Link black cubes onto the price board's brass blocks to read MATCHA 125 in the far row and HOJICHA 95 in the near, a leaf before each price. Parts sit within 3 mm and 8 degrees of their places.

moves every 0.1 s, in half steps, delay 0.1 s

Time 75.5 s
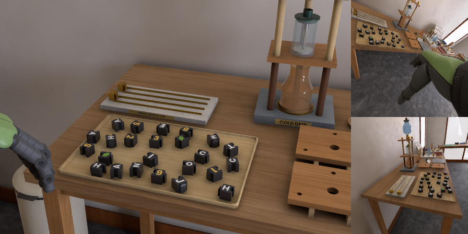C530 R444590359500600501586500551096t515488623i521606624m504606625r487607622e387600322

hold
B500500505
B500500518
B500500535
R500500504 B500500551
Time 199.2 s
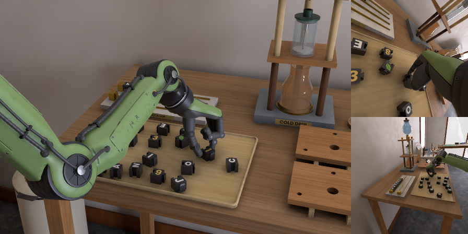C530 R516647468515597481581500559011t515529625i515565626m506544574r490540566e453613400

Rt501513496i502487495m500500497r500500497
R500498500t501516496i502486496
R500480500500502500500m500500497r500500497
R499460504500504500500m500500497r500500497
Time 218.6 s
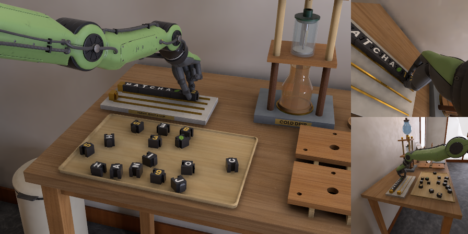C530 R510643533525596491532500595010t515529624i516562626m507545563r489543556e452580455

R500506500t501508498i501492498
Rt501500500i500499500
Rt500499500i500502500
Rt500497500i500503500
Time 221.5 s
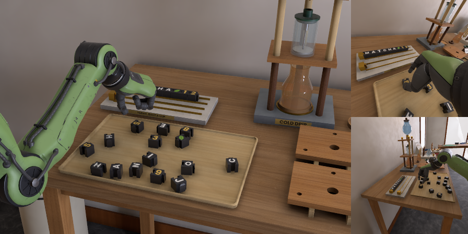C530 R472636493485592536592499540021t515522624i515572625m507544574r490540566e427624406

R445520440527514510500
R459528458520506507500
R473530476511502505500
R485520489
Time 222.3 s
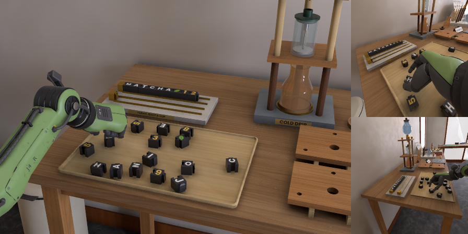C530 R459641480483581557596500529021t515522624i515572625m507544574r490540566e413626380

R508526503
R506528502
R503524500t500504500i500497500
Rt500505500
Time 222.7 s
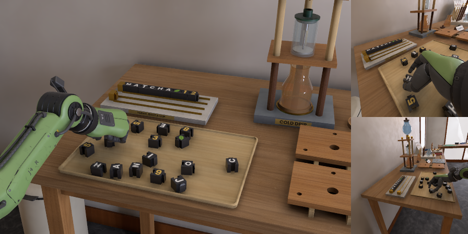C530 R460646480483581557596500529021t515522624i515572625m507544574r490540566e413626380

R500504500t500505500i500497500
Rt500504500i500497500
Rt500504500i500497500
Ri500496500
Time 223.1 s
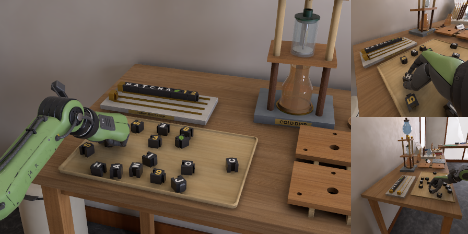C530 R460647480483581557596500529014t515527624i516569625m507544574r490540566e413626380

Rt500504500
Rt500504500i500499500
Rt500503499i500498499r500500499
Ri500497499m500500498r500500497
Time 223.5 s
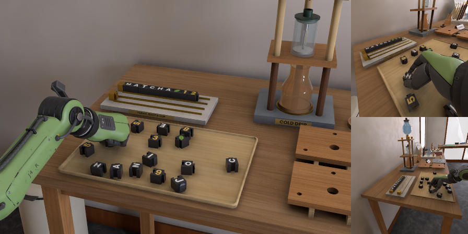C530 R460647480483581557596500529010t515530625i516567625m507544574r490540566e413626380

R500500500496498499500t500503499i500494499m500500497
R499498504479486492500r500500497
R499496509463472486500t500504499i500496499m500500497r500501498
R499498512454458479500m500500497r500501498
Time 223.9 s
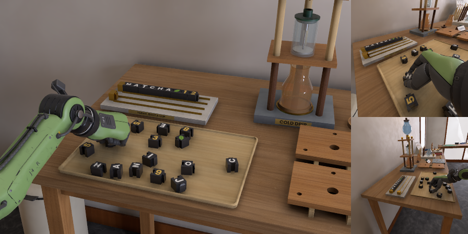C530 R460647480483585551594499533010t515530624i515566625m507544571r490540563e413626382

R497500510451446472500r500501498
R496500509456438468500
R495500506464438469500
R495502506471444472500
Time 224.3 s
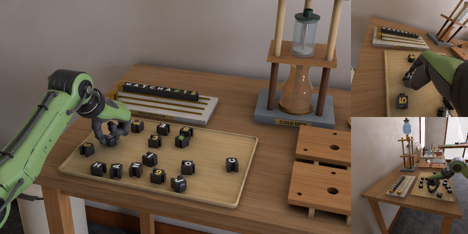C530 R460647481489598514576499565010t515530624i515566625m507544568r490541561e417627395

R495502504480454476500t500503500i500497500
R496502502491472486500t500501500i500499500
Rt500499500i500501500
Rt500498500i500502500
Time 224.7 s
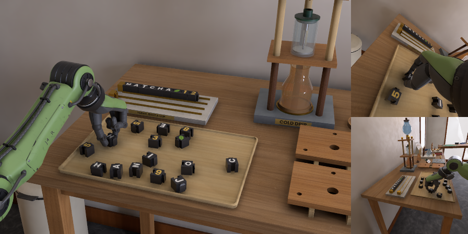C530 R460648481505600497550500586010t515530624i515567625m507544568r490541561e416626400

hold
hold
R499498502502502501500t500496500i500501500m500500502r500500502
R496496502505510506500t500496500r500499504
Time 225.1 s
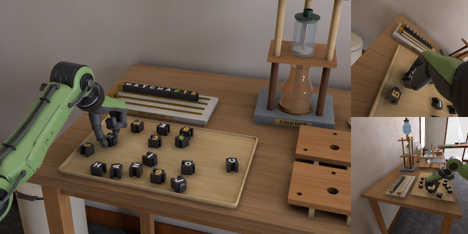C530 R459648481505600497550500587013t515528624i515568625m507544568r490541561e416626400

R494494505506516512500t500496500m499501503r500499504
R495496504504512508500m499500502r500499503
R499498502m500500502r500500502
Rm500500502
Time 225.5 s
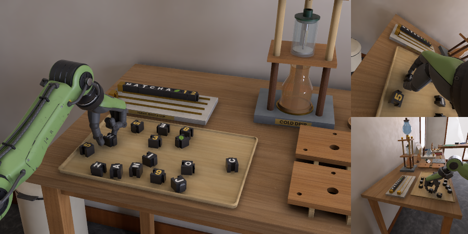C530 R458647482499600500556500583018t515524624i515569625m506544571r490540565e415626400

R500498500500500500500m500500502
Rm500500502
R502500501m500500502
R503500502t500504500i500497500
Rt500505500i500496500
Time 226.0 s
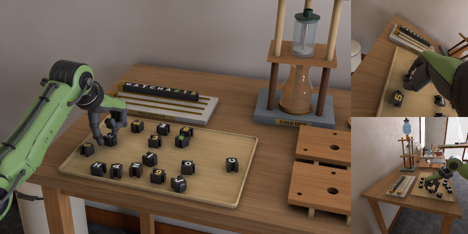C530 R458647482499600501557500582017t515524624i515569625m506543574r490540566e415626400

Ri500496500
Rt500504500i500496500
Rt500504500i500496500
Rt500501500i500499500
Rt501506498i501494498m500500499r500500499
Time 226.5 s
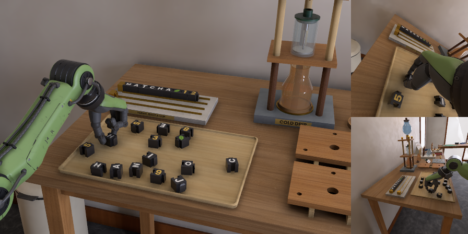C530 R459647482499600501557500582010t515529625i515566626m506544574r490540566e416626401

Rt501512496i502488496m500500497r500500497
R500496500t501515495i502485495
R500476500m500500497r500500497
R500456507m500500497r500500497
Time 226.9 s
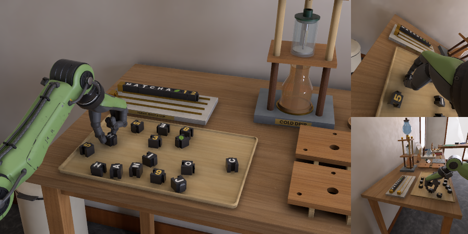C530 R459646482499600500557500582009t515530624i515564625m506544572r490540563e416626401

R501450540500492500500m500500497
R499456576500484500500m500500497r500500497
R499474603500478500500
R500490616498476499500m500500497r500501497
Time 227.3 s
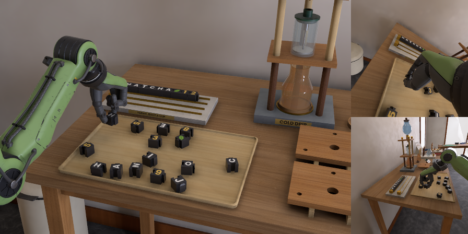C530 R459637493499600501550500586009t515531624i515564625m507544568r490540560e418624412

R500498619498476499500
R500500619501478498500
R498500612501482498500m500500497r500501498
R497502599501486498500
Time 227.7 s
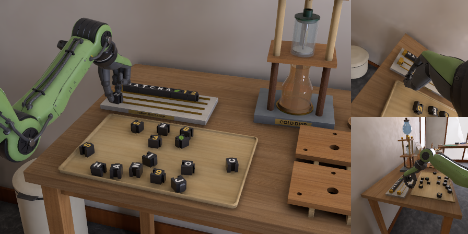C530 R459636518500600499535501594009t515531624i515564625m507544566r490541557e421616433

R498506578501490498500
R500510554501492498500m500501499r499501499
R499508529
hold
